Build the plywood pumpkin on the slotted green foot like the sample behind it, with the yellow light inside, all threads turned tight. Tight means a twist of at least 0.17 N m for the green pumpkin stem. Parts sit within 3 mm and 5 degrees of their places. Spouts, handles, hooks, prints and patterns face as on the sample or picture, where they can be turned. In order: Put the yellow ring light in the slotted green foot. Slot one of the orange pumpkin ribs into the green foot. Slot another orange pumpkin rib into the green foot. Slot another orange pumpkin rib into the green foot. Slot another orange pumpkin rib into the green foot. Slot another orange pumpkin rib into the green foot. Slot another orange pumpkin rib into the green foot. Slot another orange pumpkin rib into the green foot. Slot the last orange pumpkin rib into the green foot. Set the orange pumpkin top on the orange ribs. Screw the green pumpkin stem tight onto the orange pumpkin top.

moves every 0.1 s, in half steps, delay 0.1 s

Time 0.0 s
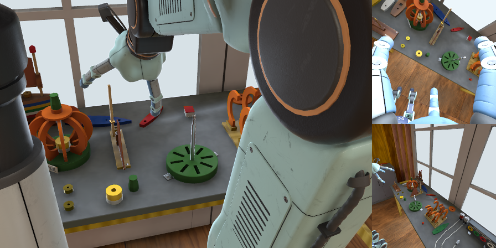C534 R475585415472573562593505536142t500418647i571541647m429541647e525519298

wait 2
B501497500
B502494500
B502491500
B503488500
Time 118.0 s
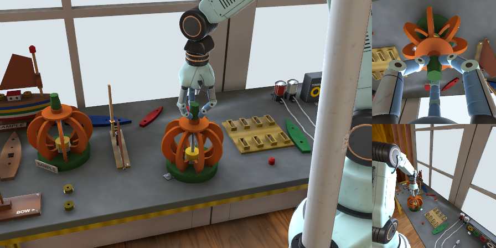C534 R510638471500600500423500564021t500483646i516509646m484512646e571524436

R503498504500618500500t500517491m518485488
R503498504500620500500
R502498502500616500500
R502498502500618500500
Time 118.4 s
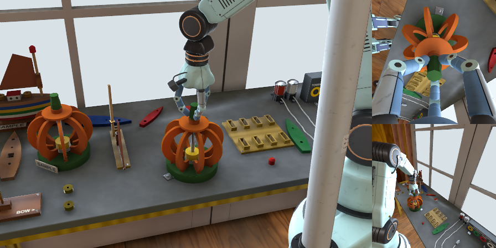C534 R510638471500600500499500600021t500482646i516508646m484511646e571524436

R504500501500618500500
R504498501500618500500i478491487
R504498501500620498500
R504500501500616498500
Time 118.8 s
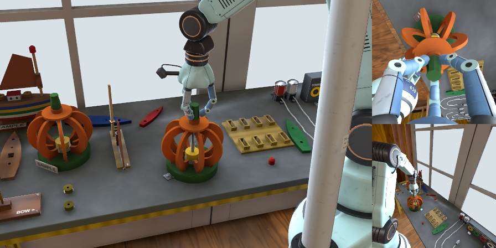C534 R510638472500600500569500572021t500482646i516508646m484511646e571524436

R504498499500616500500t500514493i484493491m514489492
R504498499500616500500t500505498i495497498m505496498
R504498499500612500500t500499500i501500500m499501500
R502498500500570498500t500497500i503502500m498502500
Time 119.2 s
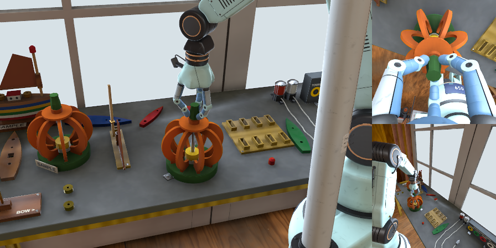C534 R510638472499600500599501485023t500481647i517508646m482511646e571524436

R502500500t500496500i504503500m496503500
R500500500500504500500t500493499i506505500m493503500
Rm496501500
hold
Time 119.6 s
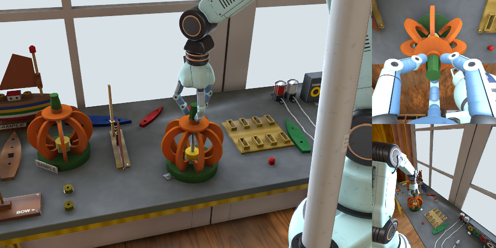C534 R510637472500600500596500473035t500475647i521512646m478514646e571524436

R500500500500494500500t500499500
R500500500500456500500
R500500500500410500500
R500500498500388500500
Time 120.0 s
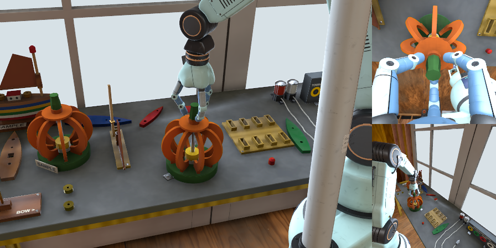C534 R510637472500600500600500497038t500473646i524513646m477514646e571524436

R500500498500386500500
R500500500500382500500
R500500500500382502500
R500500500500380502500
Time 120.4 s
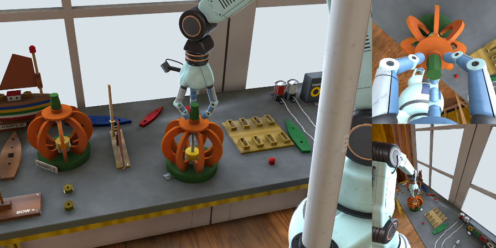C534 R510637472500600500559500581038t500473646i524513646m477514646e571524436

R500500500500382500500
R500500500500382500500
R500500500500384500500
R500500500500382500500
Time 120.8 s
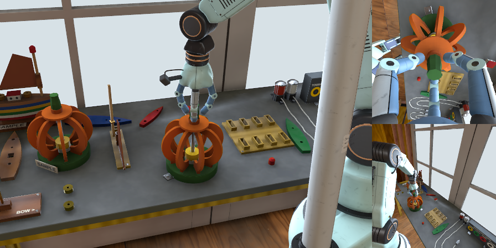C534 R510637471500600500476500597038t500473646i524513646m477514646e571524436

R500500500500382500500
R500500500500382500500
R500500500500382500500
R500500500500384500500
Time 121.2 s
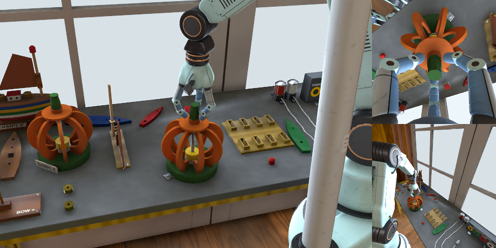C534 R510637471500600500415500553038t500473646i524513646m477514646e571524436

R500500500500382500500
R500500500500380500500
R500500498500382500500
R500500498500382500500
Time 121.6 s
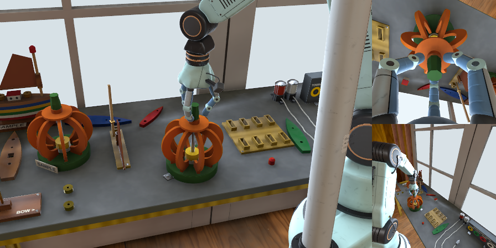C534 R510637471500600500405500468038t500473646i524513646m477514646e571524436

R500500500500384500500
R500500500500382500500
R500500500500384500500t500504500i496498500m503498500
R500500500500382500500m504498500
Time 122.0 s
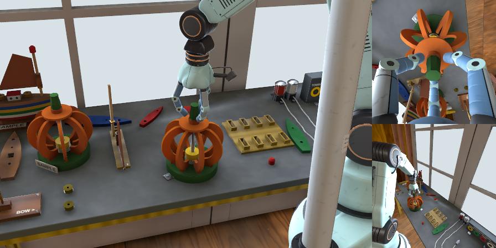C534 R510637471500600500463500407038t500473646i524513646m477514646e571524436

R500500500500388500500t500504500i496498500m504498500
R500500500500426500500t500504500i496498500m504498500
Rt500504500i496498500m504497500
Rt500502500i496498500
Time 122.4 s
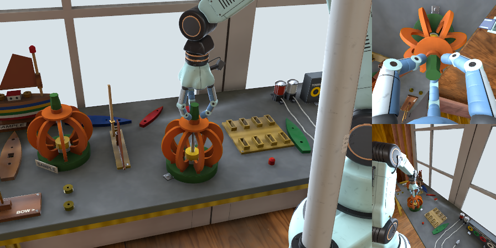C534 R510637471500600500528500404027t500478647i518511647m482511646e571524436

Rt500499500i496498500m504497500
R500500498500506500500i496497500m499500500
R500500500500544500500t500507498i493496497m507496497
R500500500500588500500t500514494i486493492m514492492
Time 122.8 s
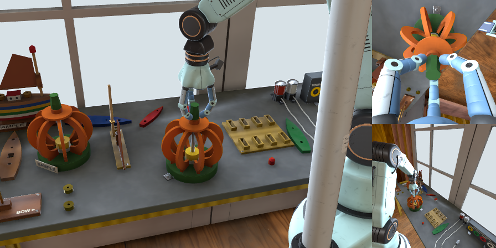C534 R510637471500600500514500401024t500478647i516508647m483510647e571524436

R500500500500610500500t500515494i484492491m517490491
R500500500500616500500t500515493i483491489m518488489
R500500500502616500500t500516493i481490489m520487488
R500498500500618500500t500516492i480490488m520486487
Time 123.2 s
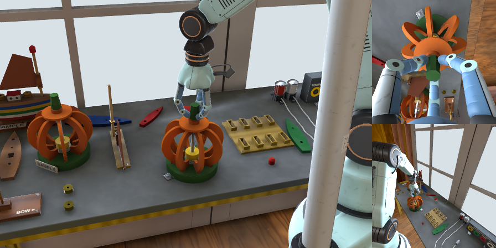C534 R510638471500600500444500417021t500480646i515508646m484510646e571524436

R500498500500618500500
R500498500500618500500
R502498500500618500500
R502498500500618500500
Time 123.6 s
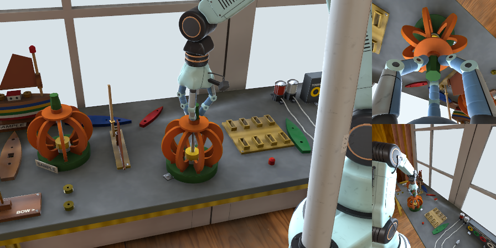C534 R510638471500600500400500502021t500481646i515508646m484510646e571524436

R502498500500616500500
R502498500500618500500
R504498499500618500500
R504498499500618500500
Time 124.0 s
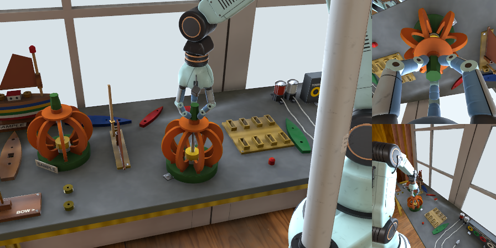C534 R510638471500600500428499570021t500481646i515509646m484510646e571524436

R504498497500618500500
R504498497498616500500
R504498497498616500500
R504498497500620500500
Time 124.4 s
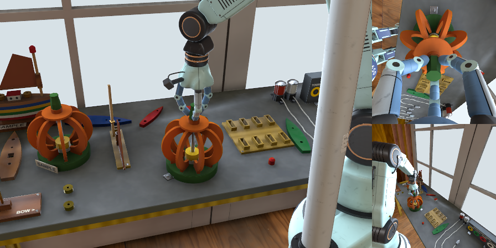C534 R510638472499600500507500600021t500481646i515509646m485511646e571524436

R504498497500620498500t500514493i479490487m519484487
R503498495500618500500
R501498496500618500500
R501498496500618500500t500512494i483493490m516487490
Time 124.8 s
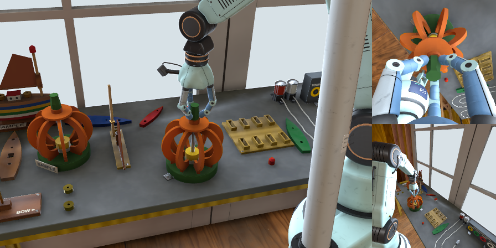C534 R510638472500600501582500558021t500481646i515508646m485510646e571524436

R501498496500618500500t500505498i493497497m506495497
R501498496500614500500t500499500i501500500m499501500
R499498496498574500500t500497500i502501500m497502500
R499498496500528500500t500496500i503503500m495502500
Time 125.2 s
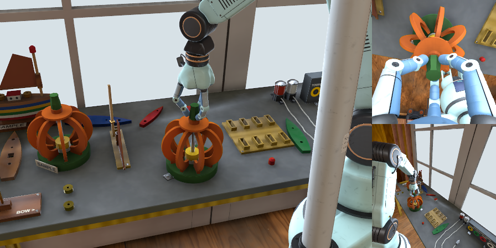C534 R510638471500600500598500480024t500479646i518508646m484511646e571524436

R500500498t500494500i505505500m493502500
R500500500500500500500t500496500i505506499
Ri504504500
R500500500500494500500i502501500
